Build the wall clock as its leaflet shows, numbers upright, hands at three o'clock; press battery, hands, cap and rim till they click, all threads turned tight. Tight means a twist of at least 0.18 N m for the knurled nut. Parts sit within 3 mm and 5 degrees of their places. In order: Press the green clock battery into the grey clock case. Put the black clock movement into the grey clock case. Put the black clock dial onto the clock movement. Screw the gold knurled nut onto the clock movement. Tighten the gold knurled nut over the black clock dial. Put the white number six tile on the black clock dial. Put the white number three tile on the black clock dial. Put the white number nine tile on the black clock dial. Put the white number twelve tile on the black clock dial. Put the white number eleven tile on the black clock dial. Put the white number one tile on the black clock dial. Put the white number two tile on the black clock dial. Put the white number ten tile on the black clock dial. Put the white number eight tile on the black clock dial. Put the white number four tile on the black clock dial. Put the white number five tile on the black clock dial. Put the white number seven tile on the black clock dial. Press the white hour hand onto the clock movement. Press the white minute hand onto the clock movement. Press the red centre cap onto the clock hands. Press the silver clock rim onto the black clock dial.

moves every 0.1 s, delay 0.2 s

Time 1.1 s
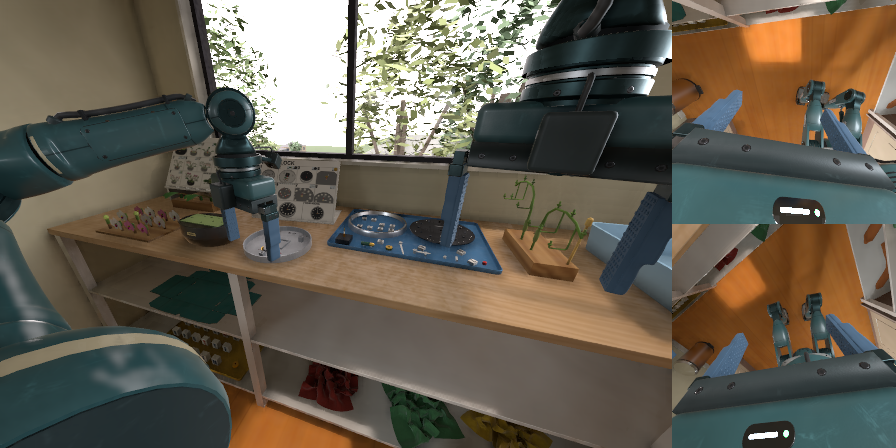C524 R543529294500600500580499440110e585488233 L463551341500600500580500440110e401515304 E537523

hold
R500497500 L500498500
R500491500e500491500 L500491500e500491500
R500483500e500482500 L500483500e500482500
R500477500e500478500 L500476500e500477500
R500475500e499478500 L500474500e501476499
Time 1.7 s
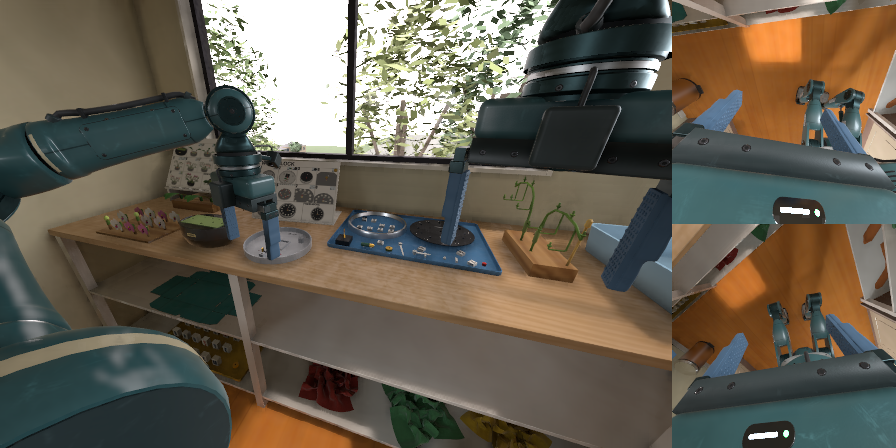C524 R543528294500600500580499440110e585489233 L463550341500600500580499440110e401516304 E537523

R500477500e499479500 L500477500e501478499
R500479500e500480500 L500480500e500480500
R500480500e500480500 L500480500e500480500
R500481500e500480500 L500481500e500480500
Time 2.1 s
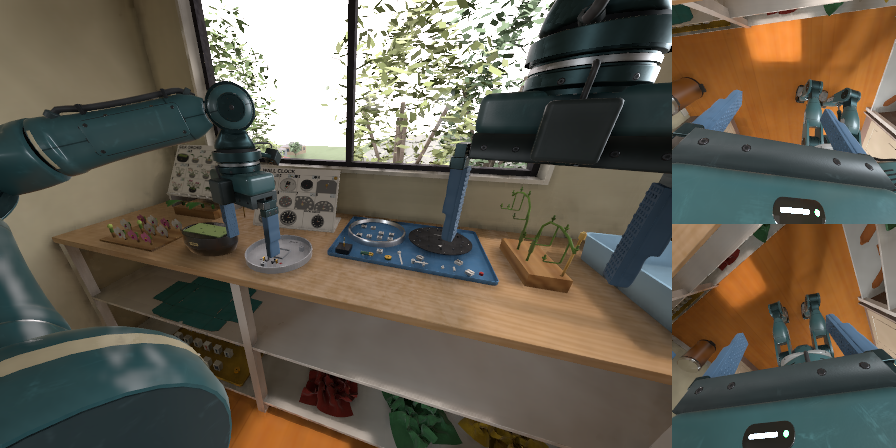C524 R543527294501600499580499440110e585488233 L463549341500600500580500440110e401515304 E537523

R500484500e501481500 L500484500e499483501
R500492500e502487500 L500492500e498490502
hold
hold
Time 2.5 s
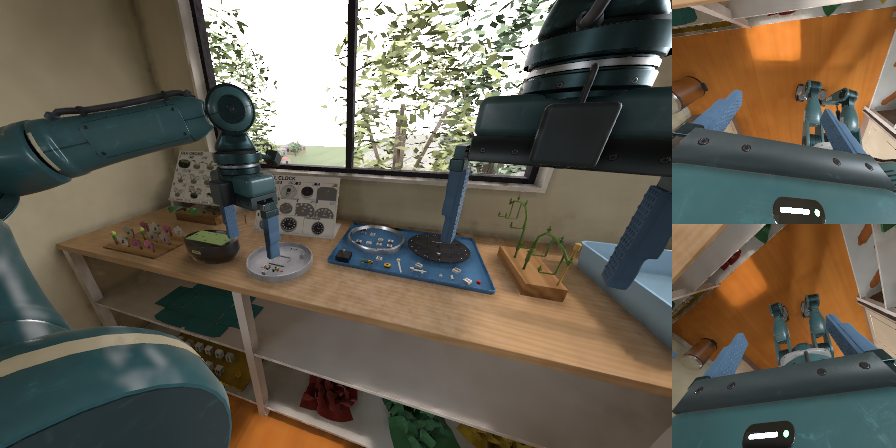C524 R543528294500600500580499440110e585488233 L463550341500600500580500440110e401515304 E537523

hold
hold
hold
E507513
E519535
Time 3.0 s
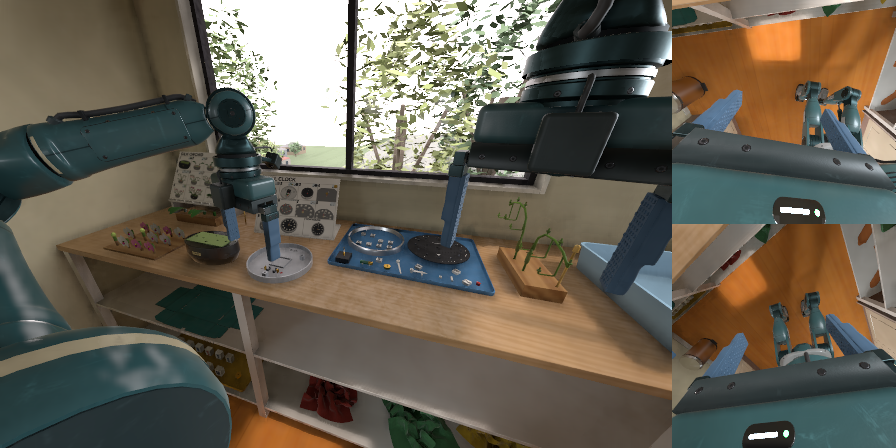C524 R543529294500600500580499440110e585488233 L463551341500600500580500440110e401515304 E537523

E530555
E531558
E522541
hold
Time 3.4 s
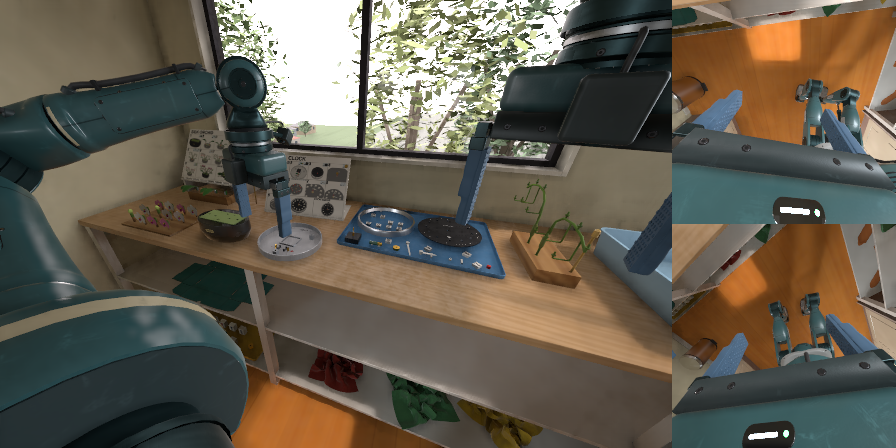C530 R547526292500600500576499435110e585485229 L470548344500600500576500435110e406512311 E541530

hold
hold
hold
hold
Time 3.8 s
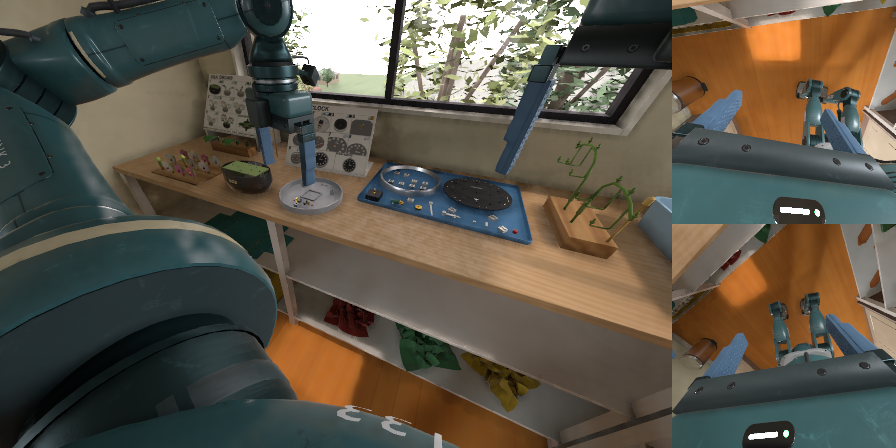C538 R552523290500600499571499430110e585482224 L479545347500600500571500429110e412509319 E545538

hold
B501500499
B507501493
B518503483
B531506472
B542507462
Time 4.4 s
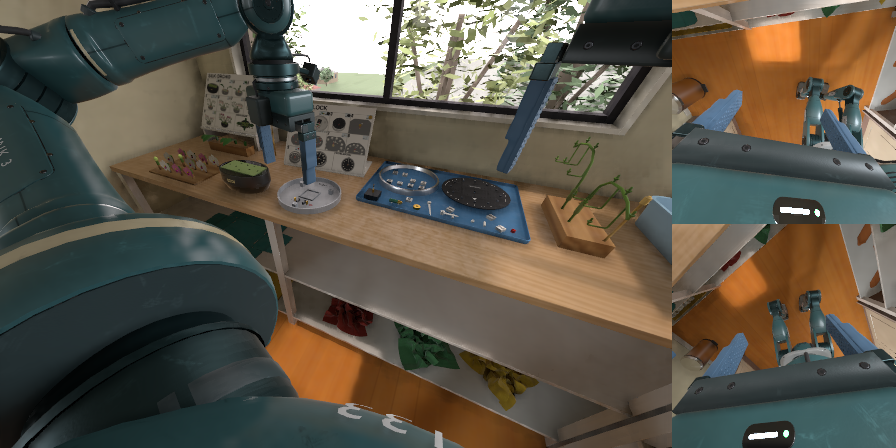C538 R552523290501600500571499430110e585482224 L479545347501600500571500429110e412509318 E545538

B552508454
B559509448
B563509444
B563509442
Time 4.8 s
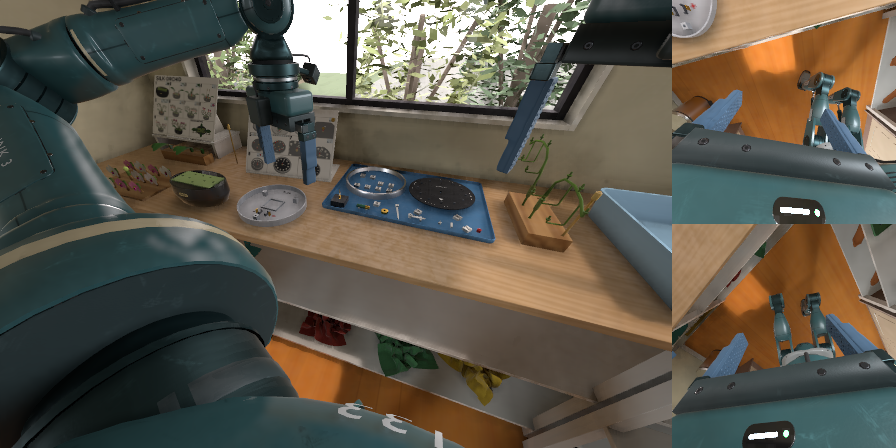C538 R552523290501600500571499430110e584482223 L479545347500600500571500429110e409509315 E545538

B562509443
B558508447
B553507452
B544507460
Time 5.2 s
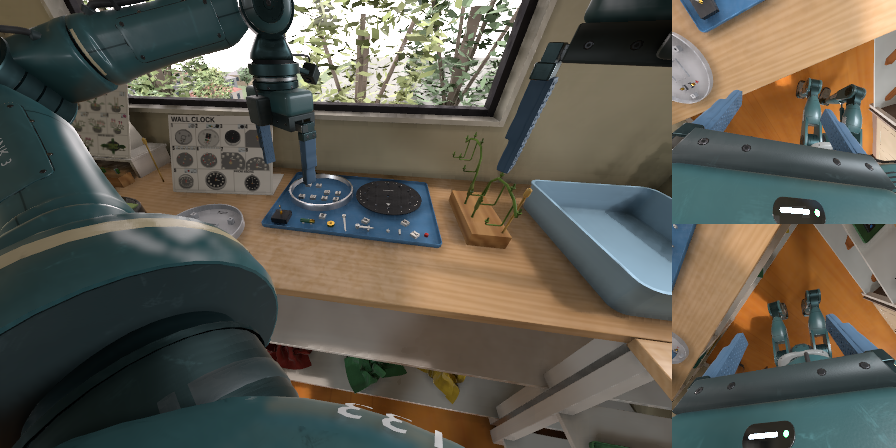C539 R552523290500600499571499430110e583482222 L479545347500600500571500429110e409509315 E545538

B534506468
B522504479
B510502490
hold
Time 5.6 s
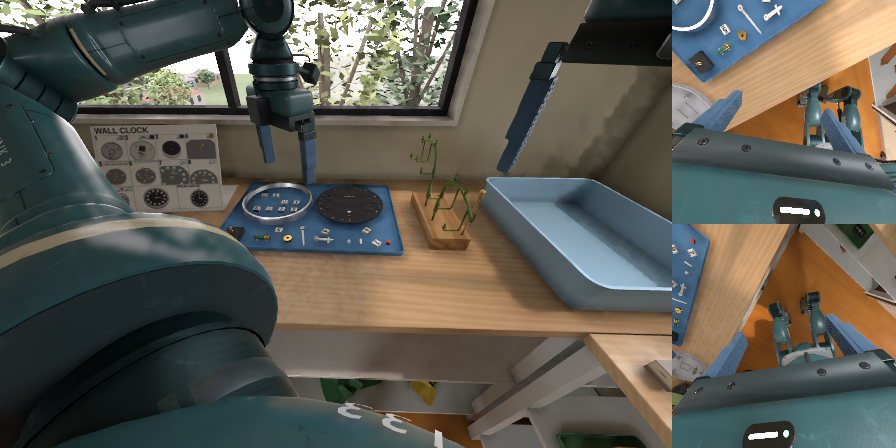C539 R552523290500600499571499430110e584482223 L479545347500600499571500429110e411509317 E545538

hold
hold
hold
hold
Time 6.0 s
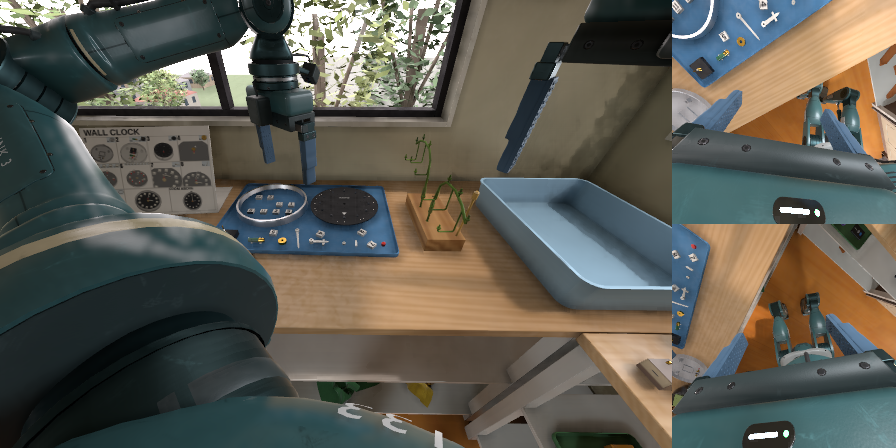C538 R552523290500600500571499430110e586482224 L479545347500600500571500429110e413509320 E545538

L499500501500499500500
L497501504500497499500
L494503510500494499500
L490505516501491498500e494508498
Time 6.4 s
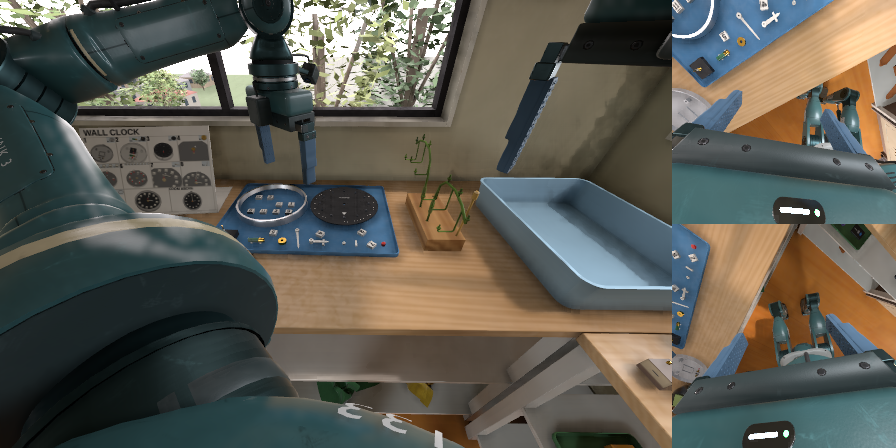C539 R552523290500600499571499430110e585482224 L479545347500600500572500430110e412509319 E545538

L486507520501488497500e492511497
L482509524500485497500
L480513527500483497500
L479518528500482498500e493520501
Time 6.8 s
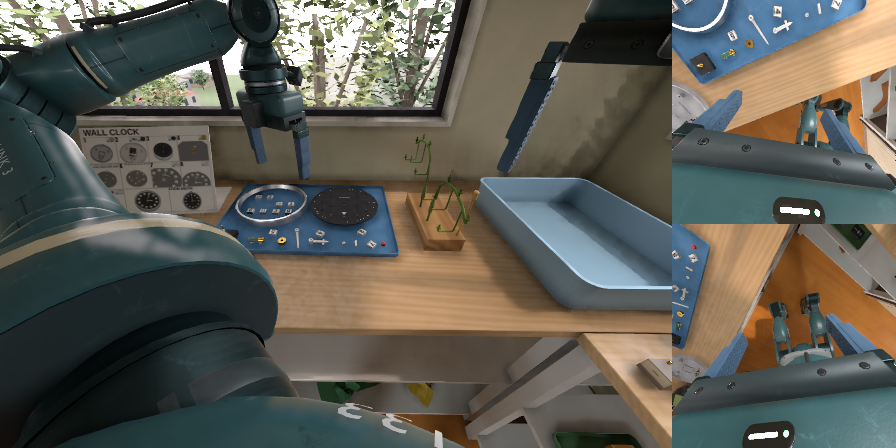C539 R552523290500600500571499430110e585482224 L474547355504600501581497442110e410513319 E545538

L479521528500482499500e494521502
L480523527499482500500e496522504
L481525526499483500500e498522505
L483526524499484501500e500521506
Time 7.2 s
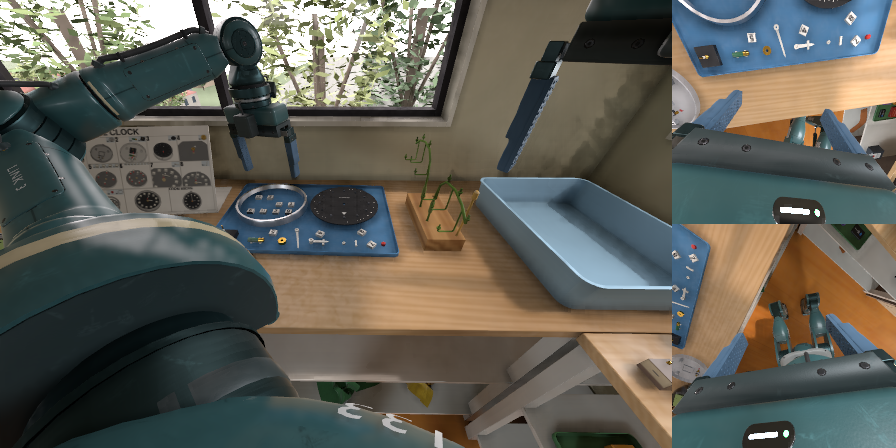C539 R552523290500600500571499430110e585482224 L465556366507600501594494465110e407521319 E545538

L486525521499486502500e502516506
L489523518499488503500e504513507
L491520516500489503500e504513507
L494516513500492503500e504510506
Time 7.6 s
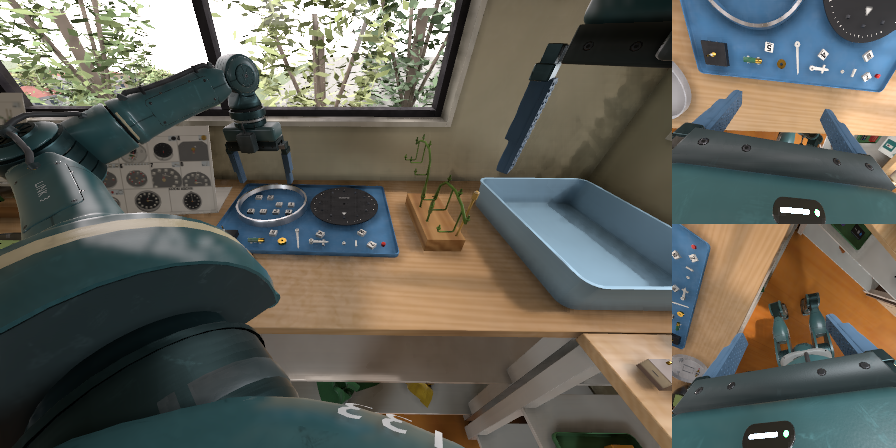C539 R552523290500600499571499430110e585481224 L458567376505600500599495487110e407530322 E545538

L495512509500494502500e504506506
L497508506500496502500e502505503
L498504503e501503502
hold
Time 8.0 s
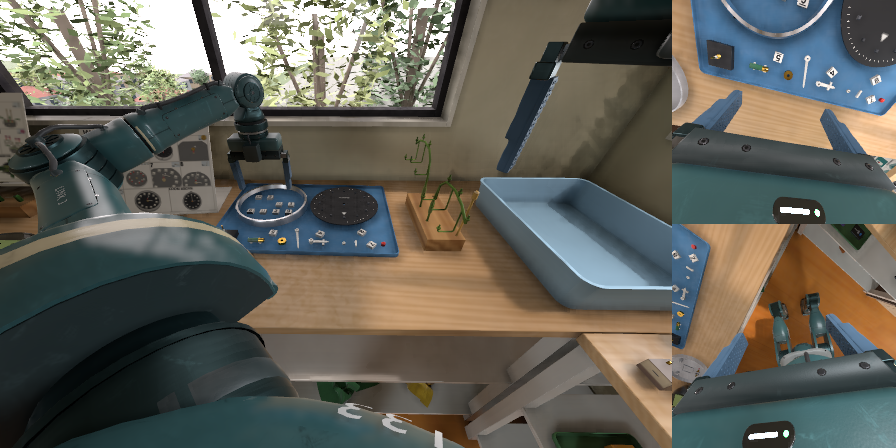C539 R552523290500600499571499430110e585482223 L456573381501600500600499499110e408534324 E545538

L500500500500500500500
hold
hold
R501488499
R504476497
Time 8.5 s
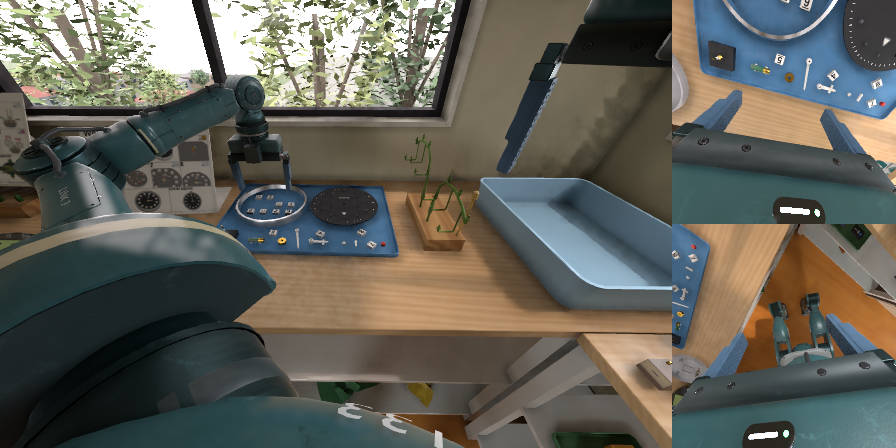C539 R552523290500600499571499430110e585482224 L456574382500600500600500500110e409535325 E545538

R518472487 L500500499
R534476476
R546485468e524502465
R550496464e527506461
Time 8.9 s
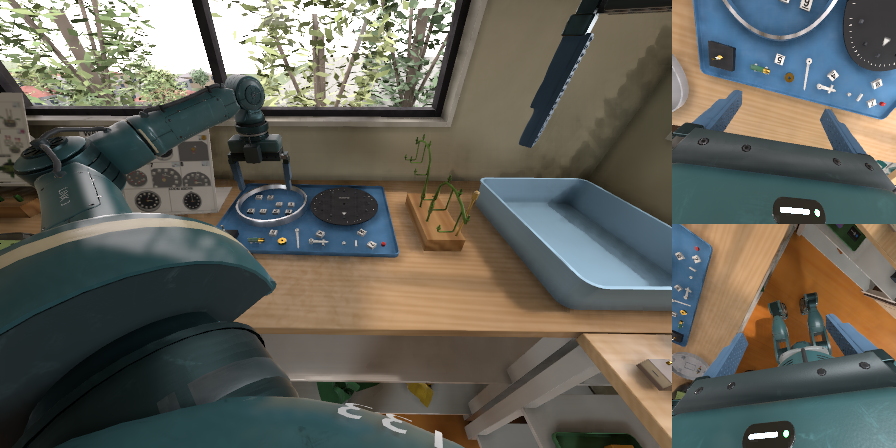C539 R556515288501600499571499430110e586481221 L456574382500600500600500500110e409535325 E545538

R551501463e528510460
R551503463e522509458
R549504461e516508457
R547504459e515512457
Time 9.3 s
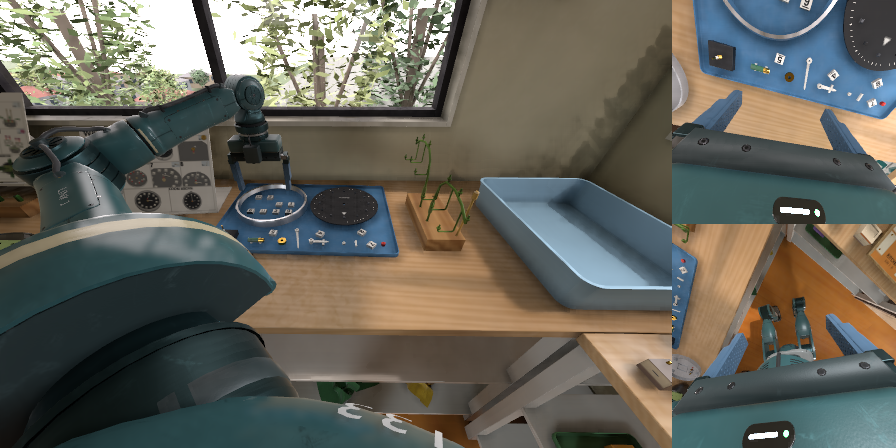C539 R577511273500600500571500430110e597483205 L456574381500600500600500500110e409535325 E545538

R545504456e515516458
R542505452e509514455
R535506450e505515454
R529507449e504519457
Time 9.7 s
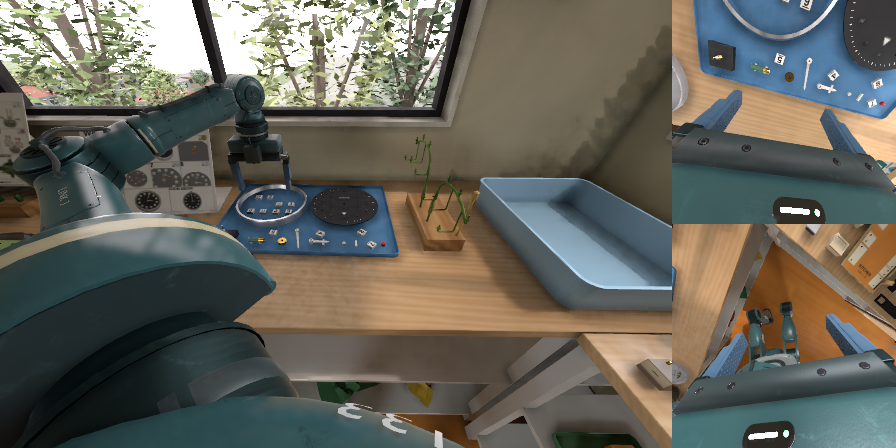C539 R597513255500600500571500430110e604489186 L456574381500600500600500500110e409535325 E545538

R523512456e503521462
R517516466e501518469
R509517481e501513481
R504516493
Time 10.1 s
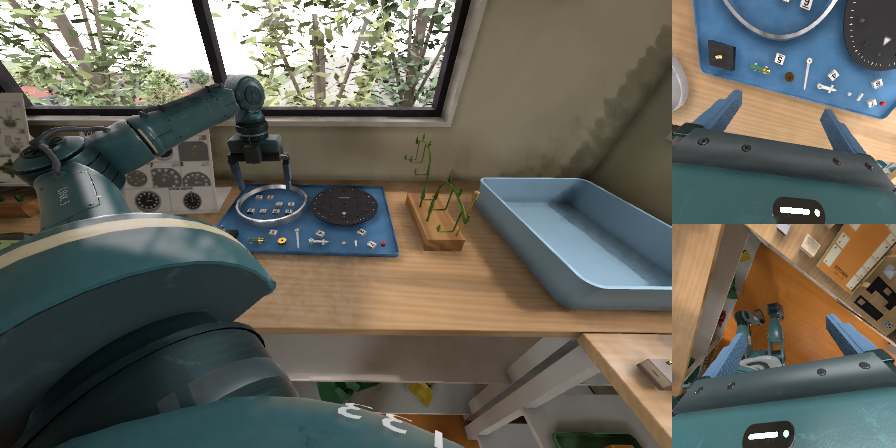C539 R611517234500600500571500430110e606497167 L456574382500600500600500500110e409535325 E545538

R501510499
hold
hold
hold
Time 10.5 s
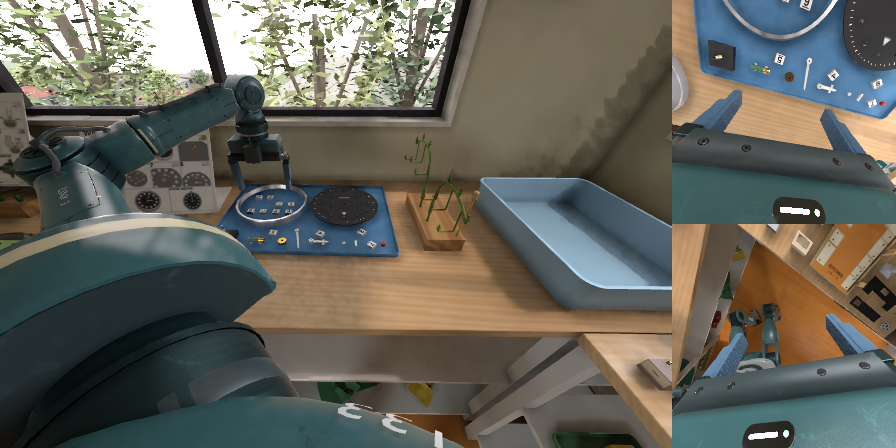C539 R613523229500600499571499430110e607501162 L456574381500600500600500500110e409535325 E545538

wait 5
L499500500
hold
hold
hold
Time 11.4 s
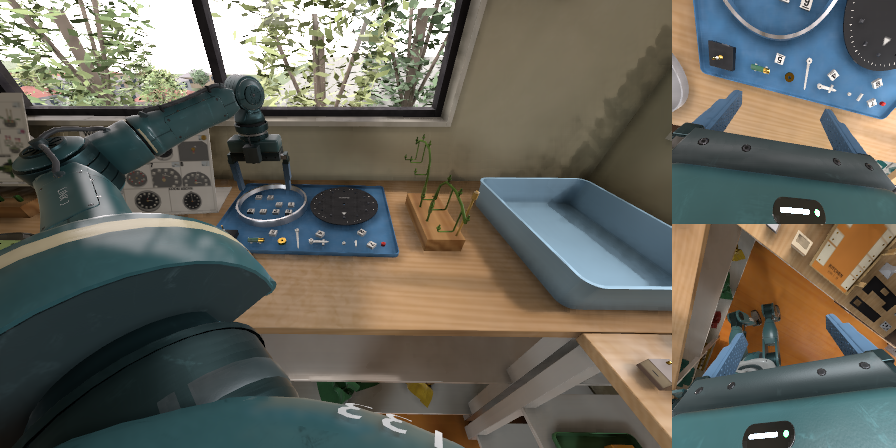C539 R613523229500600499571499430110e607501162 L455574382500600500600500500110e409535325 E545538

L496508500500486500460
L491516500500471500460
L486524500500462499460
L482531500500458499460
L478537500499456500460
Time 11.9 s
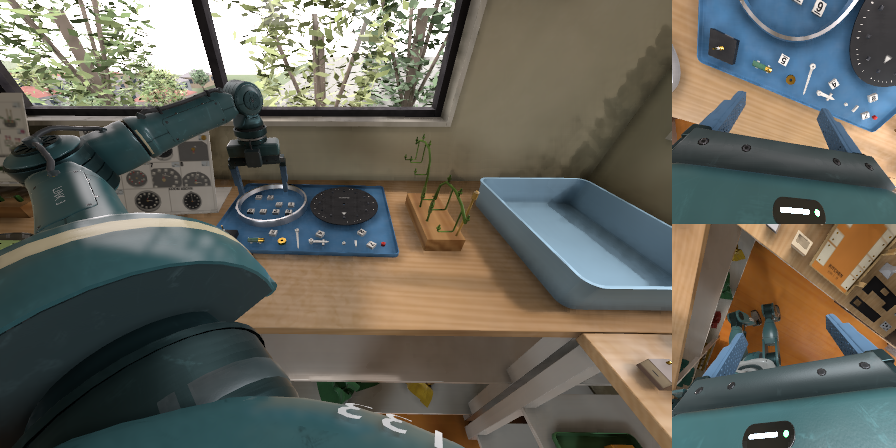C539 R613523229500600499571499430110e607501162 L454577382500600500598500520096e407534323 E545538

L477541501499454500460
L480542501500455500460
L485542500500458500463
L491537500500467500500
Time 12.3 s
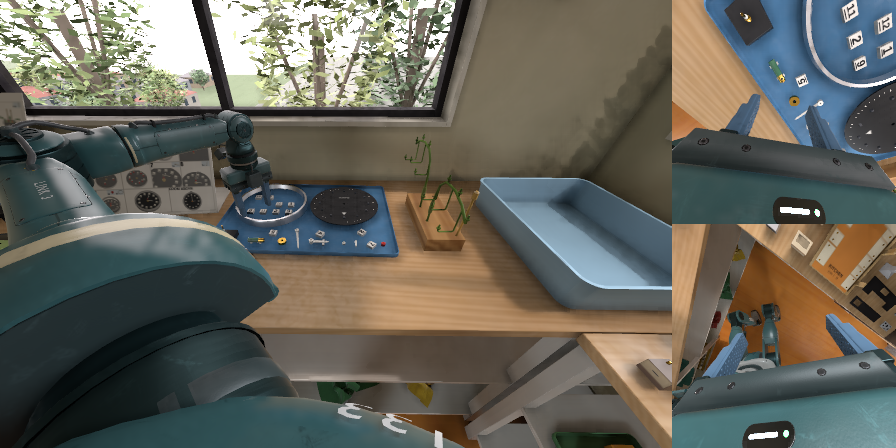C539 R613523229500600499571499430110e607501162 L445593382500600499565501576060e404530319 E545538

L496532500500475500500
L499524500500486500500
L500517500
L500508500
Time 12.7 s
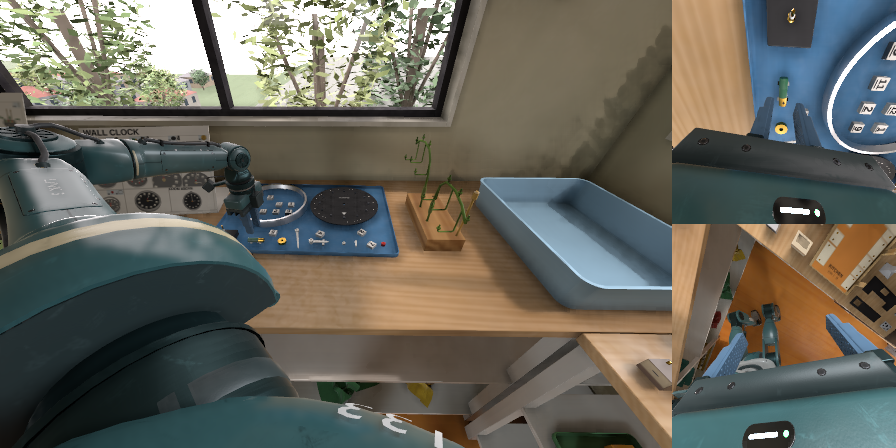C539 R613523229500600499571499430110e607501162 L440609381500600499519501598024e405531319 E545538

L500502500
hold
hold
hold
L500501500500497500500
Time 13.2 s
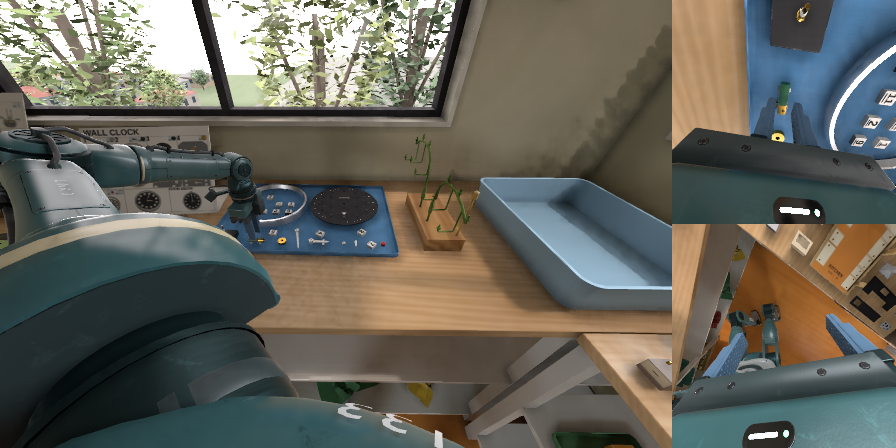C539 R613523229500600499571499430110e607501162 L440614381500600499515501599023e405532320 E545538

L499502499500492499500
L499504499500491499500
L500505500500495500500
L500506500
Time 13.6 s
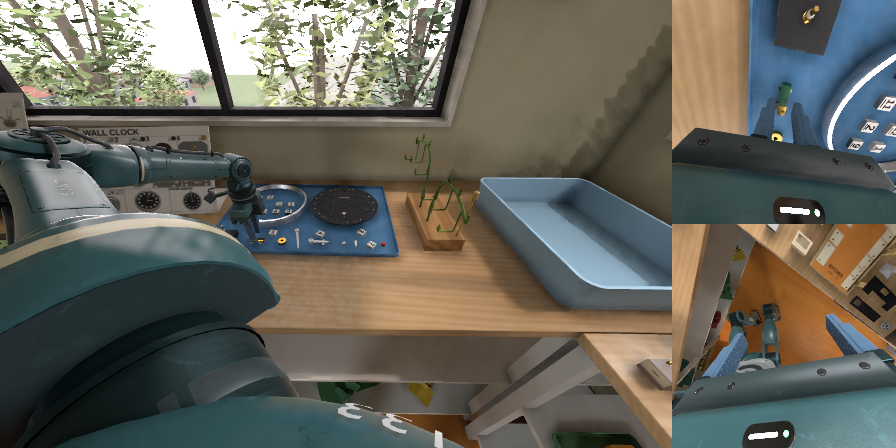C539 R613523229500600499571499430110e607501162 L440615381501600500508500600023e405531320 E545538

L500506500
L500506500
L500506500
L500506500
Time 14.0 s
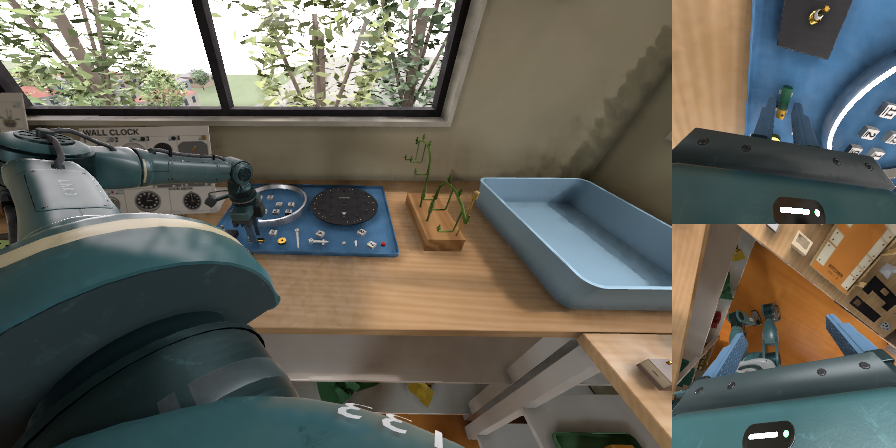C539 R613523229500600499571499430110e607501162 L440617381500600499505501600023e406532321 E545538

L500505500
L500505500
L500506500
L500506500
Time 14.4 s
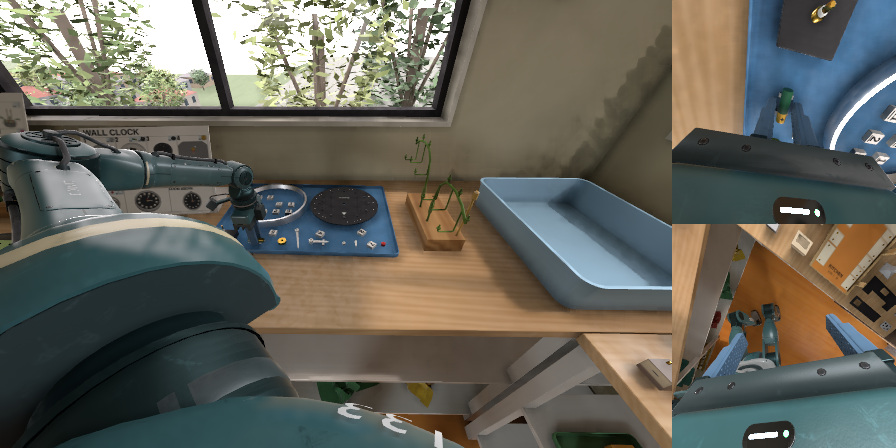C539 R613523229500600499571499430110e607501162 L440620381500600499505501600023e406533321 E545538

L500505500
L500500500
hold
hold
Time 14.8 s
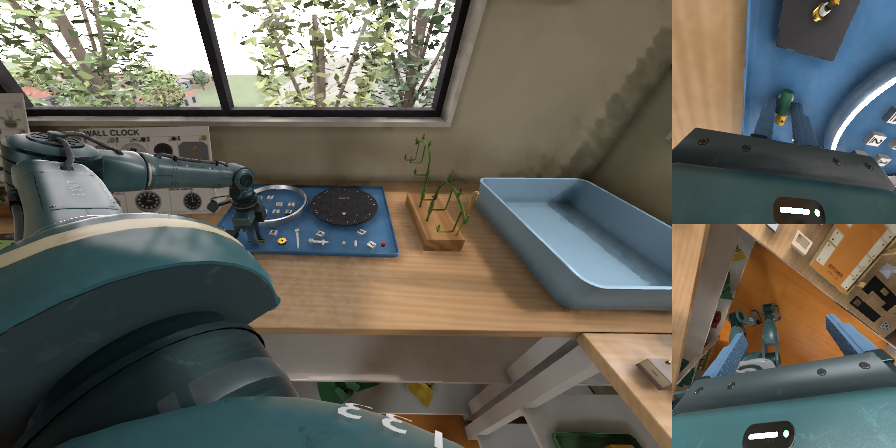C538 R613523229500600500571499430110e607501162 L440621382500600500505500600023e406533322 E545538

hold
hold
hold
L499498499
L499496499500499500477
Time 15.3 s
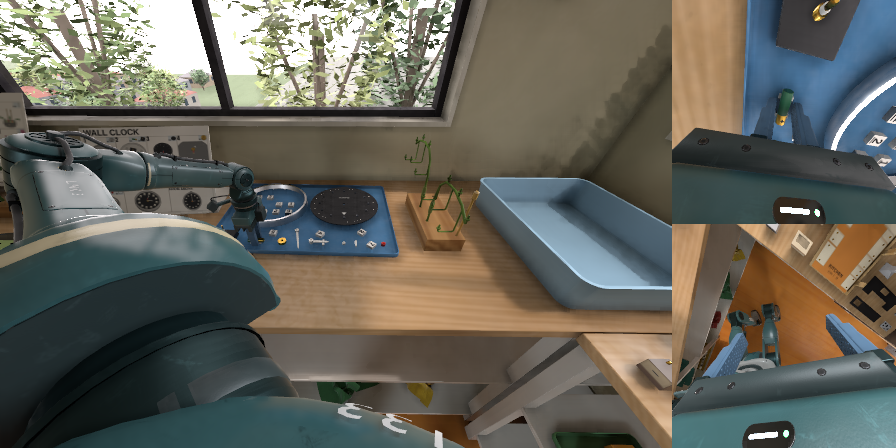C539 R613523229500600499571499430110e607501162 L440621381500600500505500600023e406533322 E545538

L500496500
L500498500500500500500
L500500500
hold
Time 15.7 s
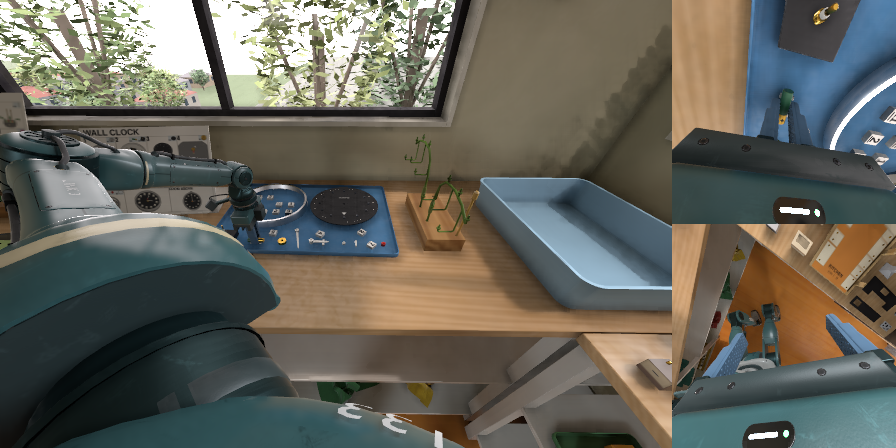C539 R613523229500600499571499430110e607501162 L440619381500600499504501600013e406532321 E545538

hold
hold
hold
L501500501
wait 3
L500487500
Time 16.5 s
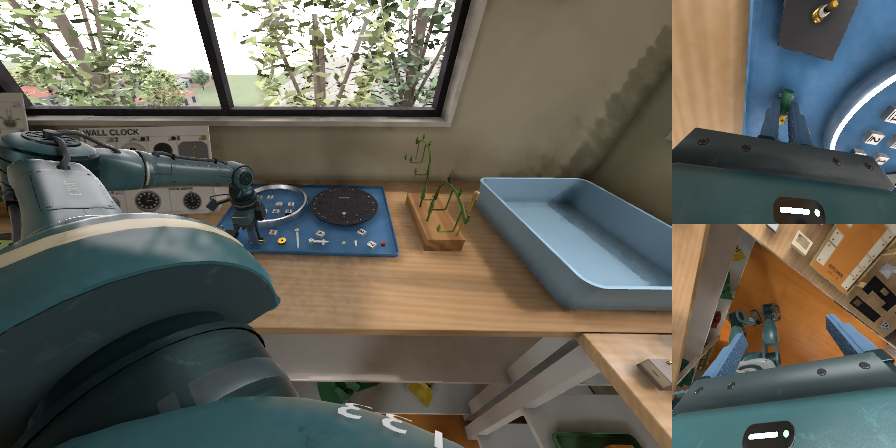C539 R613523229500600499571499430110e607501162 L440619381500600499505501600013e406532321 E545538

L498474499
L490462495
L480458490
L465464483
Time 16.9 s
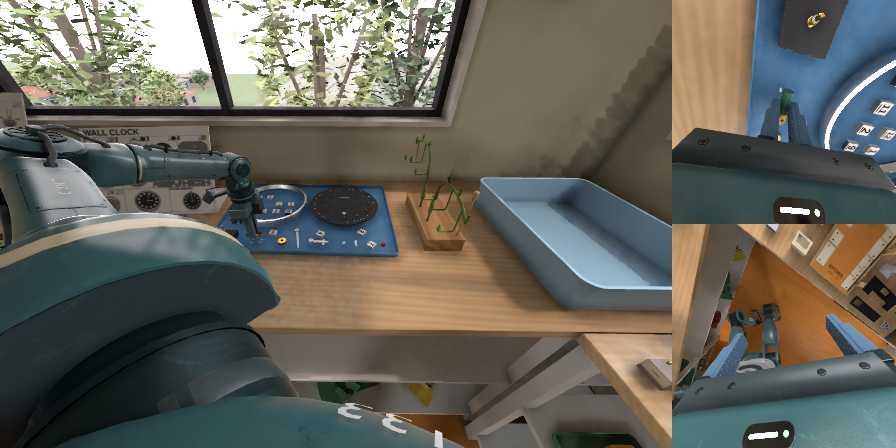C539 R613523229500600499571499430110e607501162 L439612381500600500505500600013e405531320 E545538

L453477477500500500500
L446489474e485481462
L443496473
L444500473
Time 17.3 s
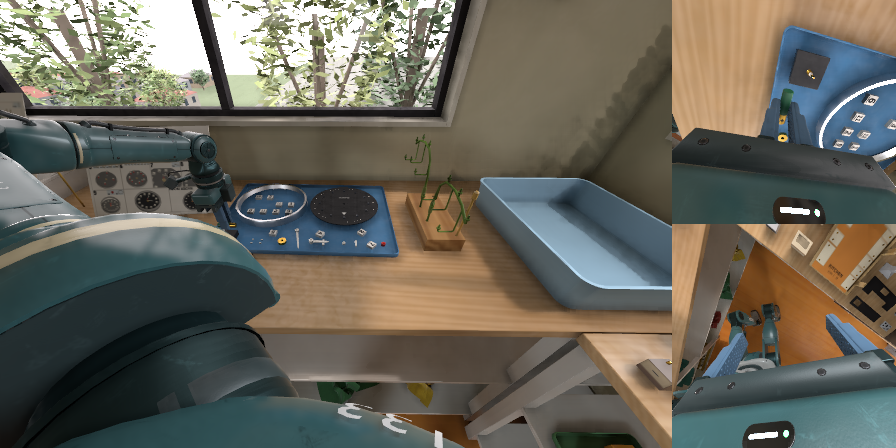C539 R613523229500600499571499430110e607501162 L422599373500600500504500600013e399521307 E545538

L444500474500499501500
L444499474
L442500473
L443500473
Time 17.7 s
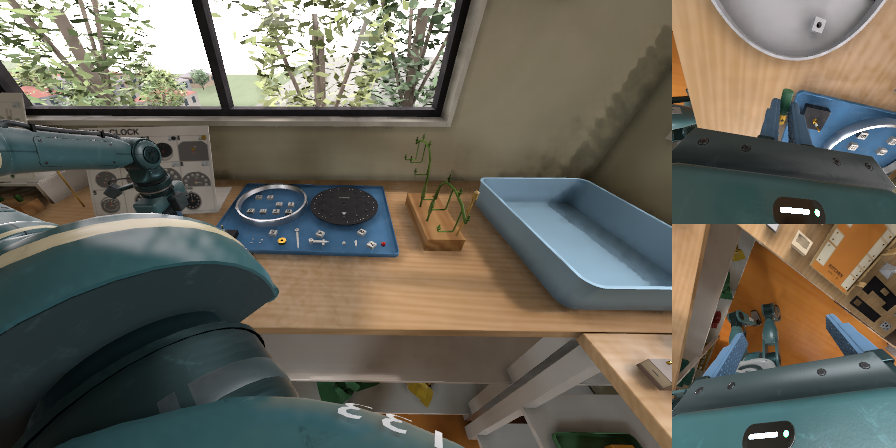C539 R613523229500600499571499430110e607501162 L398599361500600500504500600013e394515292 E545538

L444501474
L444507474500499501500
L449514476
L462523482
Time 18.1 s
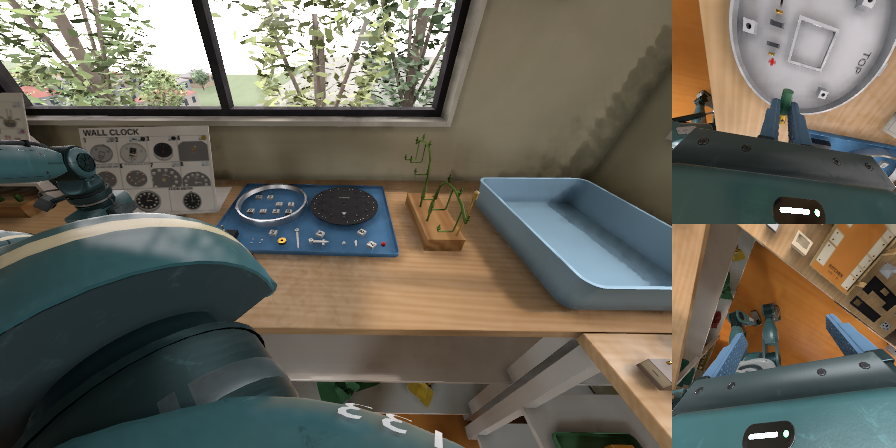C539 R613523229500600499571499430110e607501162 L373599349501600500503500600013e392516282 E545538

L477530489
L490527496
L497518499
L500509501
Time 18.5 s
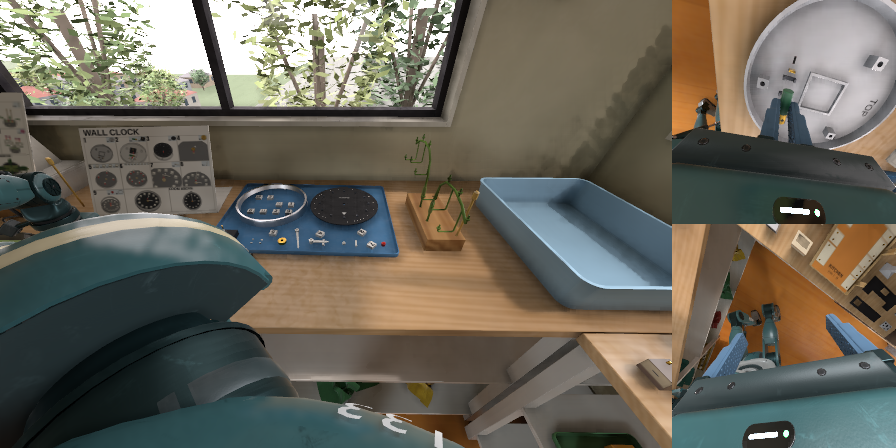C539 R613523229500600499571499430110e607501162 L359610342500600500503500600013e390523280 E545538

hold
hold
L501500500
hold
hold
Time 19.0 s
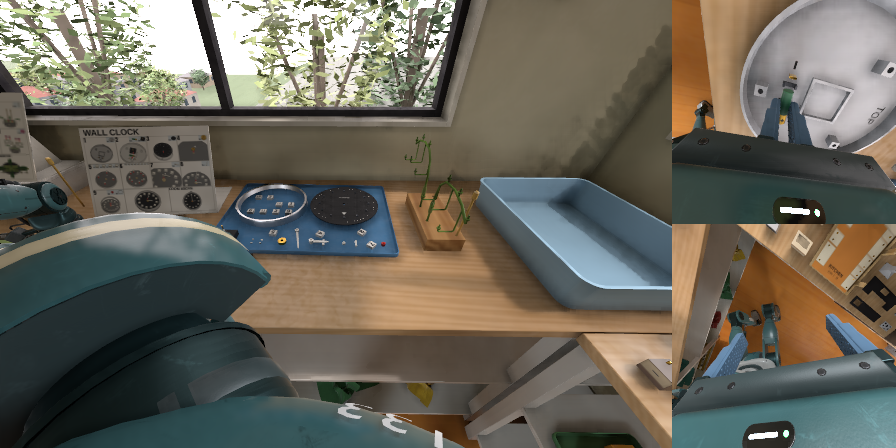C539 R613523229500600499571499430110e607501162 L359613342500600500503500600013e389526281 E545538

hold
L498500500
L496500501500501499500
L495501502500503499500
L495501502499503499500
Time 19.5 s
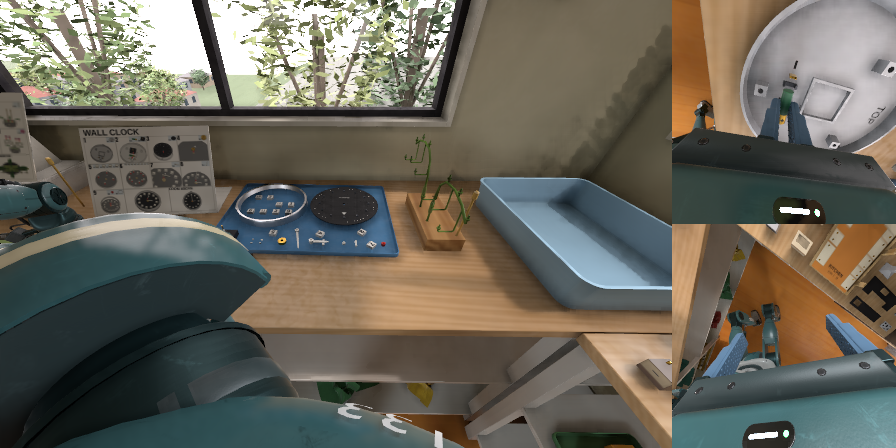C539 R613523229500600499571499430110e607501162 L359613342500600500503500600013e389526281 E545538

L496502502499502500500
L498504501500501500500
L500505500
L500506500
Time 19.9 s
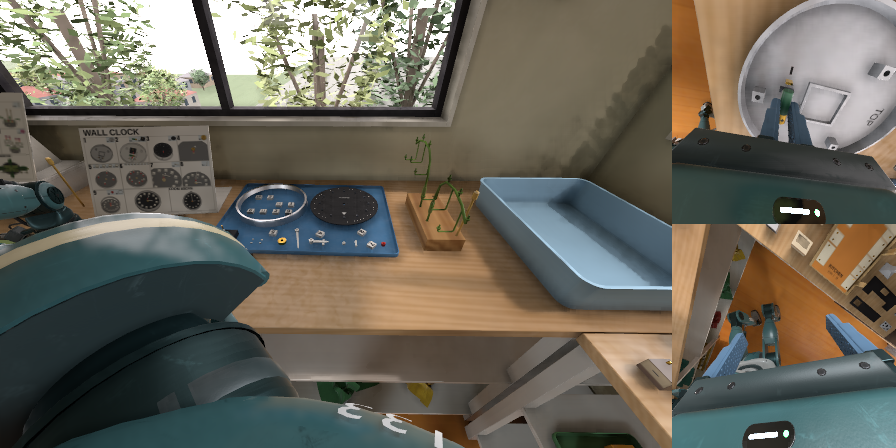C539 R613523229500600499571499430110e607501162 L357614343501600499507501600013e389528283 E545538

L500506500
L500505500
L500505500
L500506500
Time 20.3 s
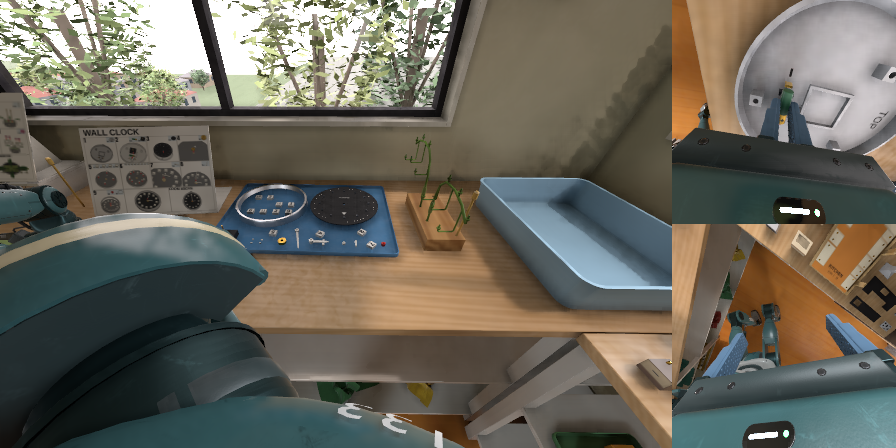C539 R613523229500600499571499430110e607501162 L357616343501600499507501600013e389529283 E545538

L500506500
L500507500
L500501500
L500498500
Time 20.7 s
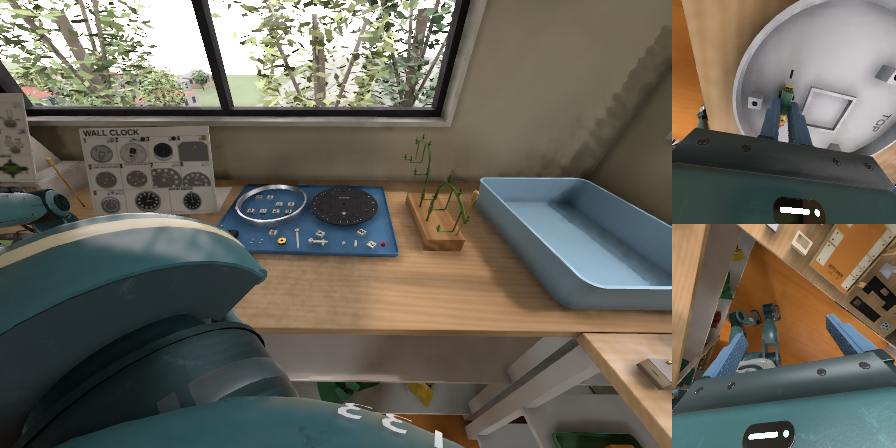C538 R613523229500600499571499430110e607501162 L356618343501600499507501600013e389530284 E545538

hold
L500498500
hold
hold
L500499500500500500510
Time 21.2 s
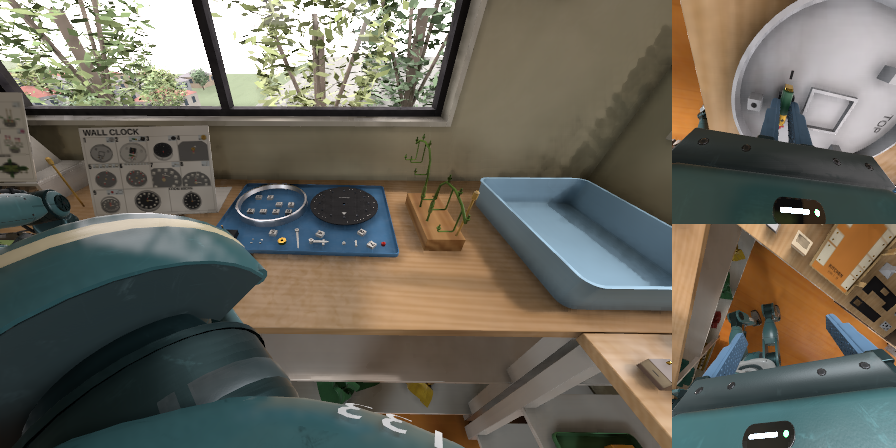C539 R613523229500600499571499430110e607501162 L357618343501600499507501600013e389530284 E545538

hold
hold
hold
hold
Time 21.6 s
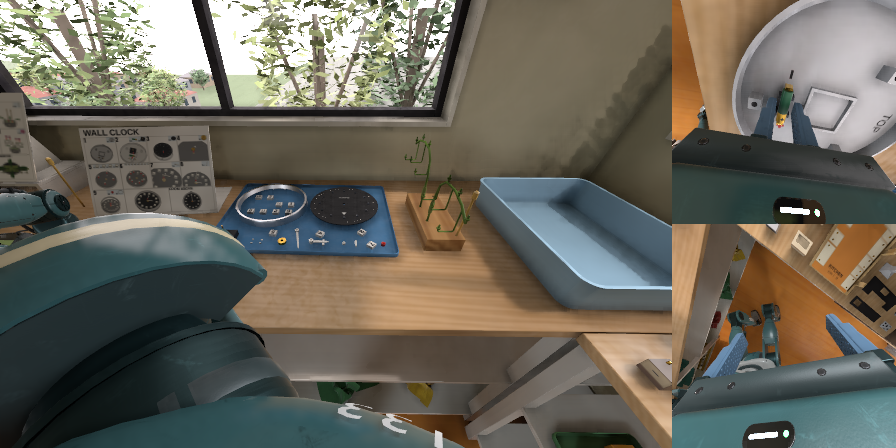C539 R613523229500600499571499430110e607501162 L356618343501600499507501600023e389530284 E545538

hold
L500487500
L502474501500502500540
L512463507500511500540
L523460515500521500540
L536471524500529500500
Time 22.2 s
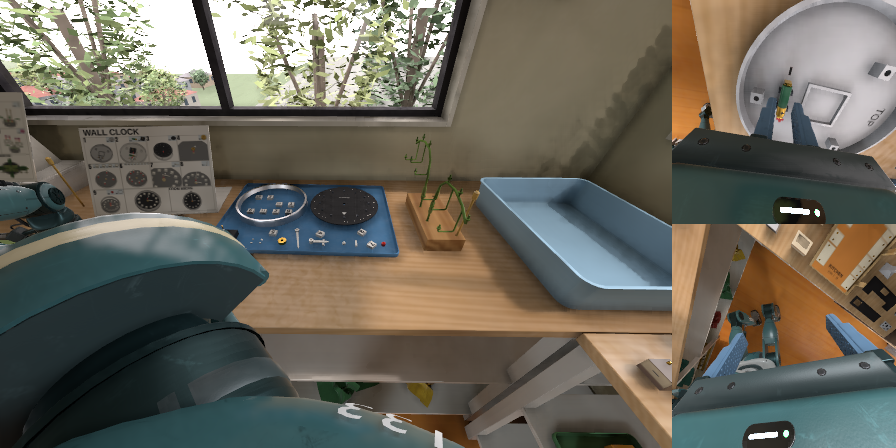C539 R613523229500600499571499430110e607501162 L357613343501600499508501600025e389527282 E545538

L547485531500534500500
L552495535500538500500
L553500536501540500500
L553501535501540500500
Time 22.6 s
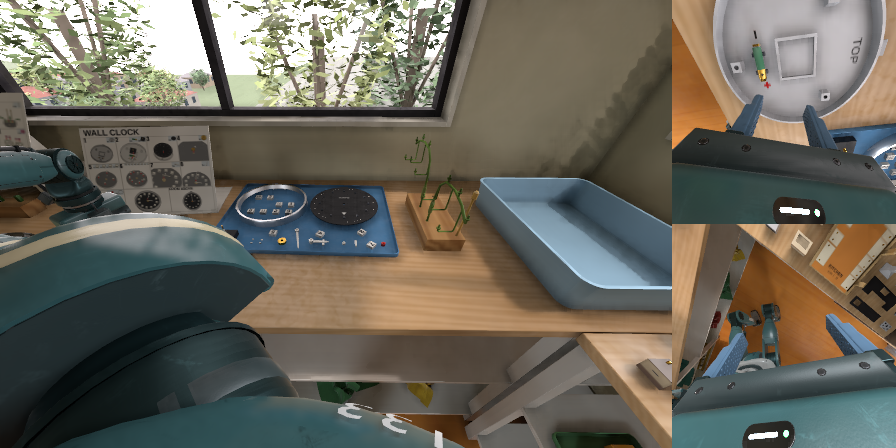C539 R613523229500600499571499430110e607501162 L371600353501600499547501588061e391521284 E545538

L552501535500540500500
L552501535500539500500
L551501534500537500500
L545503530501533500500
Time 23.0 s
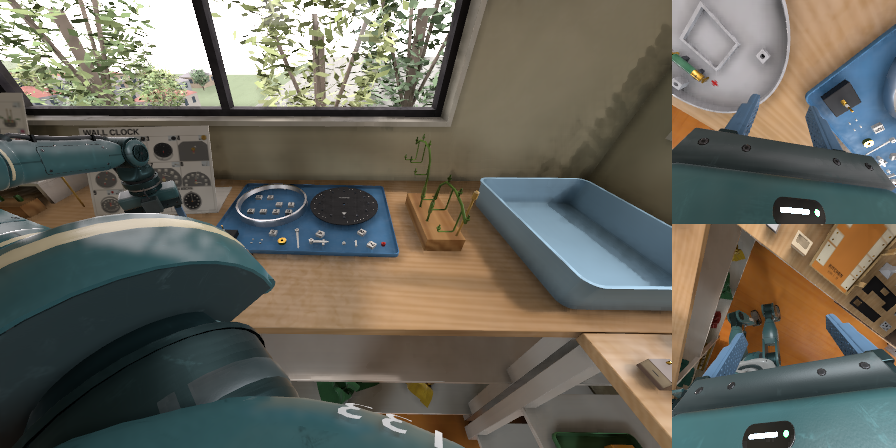C539 R613523229500600499571499430110e607501162 L394600369500600499589500546065e393524296 E545538

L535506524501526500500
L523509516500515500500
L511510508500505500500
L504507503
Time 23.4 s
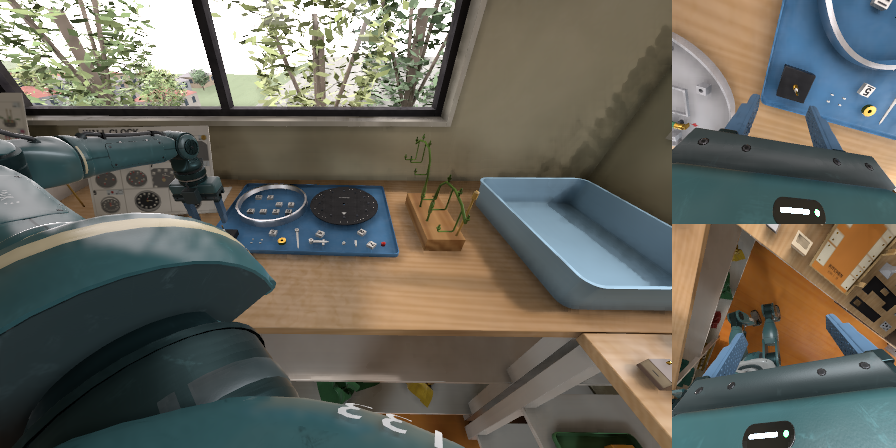C539 R613523229500600499571499430110e607501162 L413601382500600499600500499065e398529310 E545538

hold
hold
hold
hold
